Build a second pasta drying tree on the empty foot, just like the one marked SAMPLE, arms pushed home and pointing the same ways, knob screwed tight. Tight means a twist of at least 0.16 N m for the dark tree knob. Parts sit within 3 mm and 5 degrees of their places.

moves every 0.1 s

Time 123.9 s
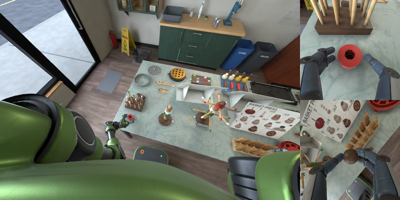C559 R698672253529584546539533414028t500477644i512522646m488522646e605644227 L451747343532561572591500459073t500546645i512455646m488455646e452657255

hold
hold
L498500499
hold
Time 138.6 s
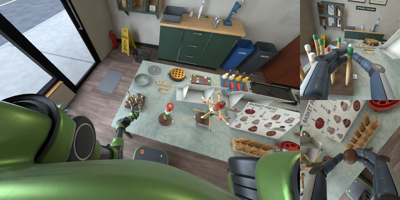C559 R698672253529584546539533414028t500476645i512521646m488522646e605644227 L474717365529503596596500471009t500513646i512486647m488488647e450657254

Lt500489496i500507498m500509497
Li500507497
Lt500491496
Lm500510496
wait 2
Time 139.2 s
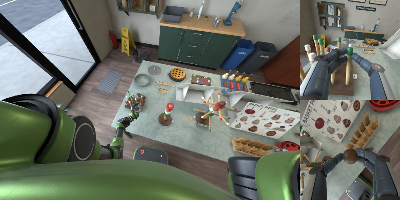C559 R698672253529584546539533414028t500476645i512521646m488522646e605644227 L474717365529503596596500471008t500512645i512486646m488488647e450657254

Rt500520493i500485495m500483494 L498490499
L498480499
L498467499
L501459501498501500500
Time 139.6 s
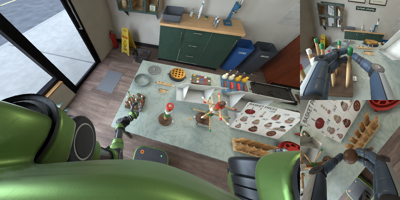C559 R698672253529584546539533414028t500476645i512521646m488522646e605644227 L474712365529504596596500471008t500512645i512486646m488488647e451656250

L514456507492505500500
L531458515484510500500
L547466524475514500500
L558475529469517500500
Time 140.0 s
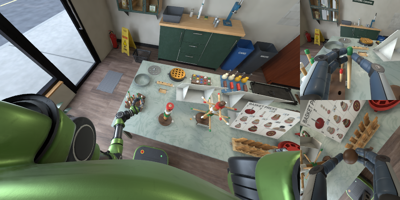C559 R698672253529584546539533414028t500476645i512521646m488522646e605644227 L483698370537518591593495463008t500511645i512486646m488488647e450656246

L566481532465517501500
L571484533462517502500
L574484534459516504500
L576485533457515506500
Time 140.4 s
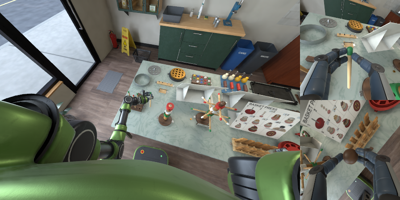C559 R698672253529584546539533414028t500476645i512521646m488522646e605644227 L507694380552553567585479451008t500511645i512486646m488488647e451657266

L574484531458513508500
L569483527461511509500
L557483521468508508500
L544486515475506507500
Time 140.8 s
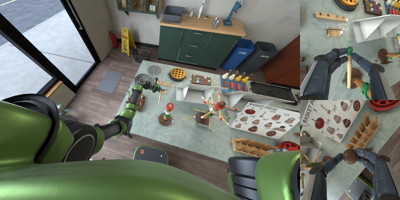C559 R698672252529584546539533414028t500476645i512521646m488522646e604644226 L531689388551581529581466453008t500511645i512486646m488488647e461647297

L525491507484504504500
L511494502492502502500
R497498498500500500500
hold
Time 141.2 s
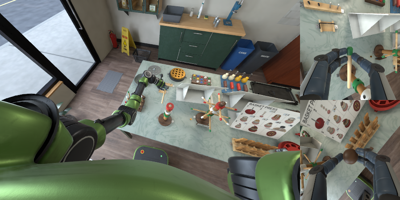C559 R698672252529584546539533414028t500476645i512521646m488522646e604644226 L537687390548586516581462455008t500511645i512486646m488488647e466641307

R498499499
hold
R500501500 L499501500
R499506500e501507500 L499506500e501506501
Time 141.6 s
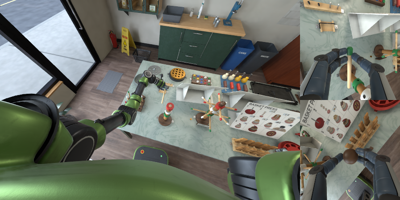C559 R698672252529584546539533414028t500476645i512521646m488522646e604644226 L538687390548586516581462455008t500511645i512486646m488488647e467641307

R499514499e501515500 L499514500e501515501
R498523499e500524500 L498523499e501523501
R498530499e500527500 L498530499e501526501
R499531499e500527500 L499532499e501526501
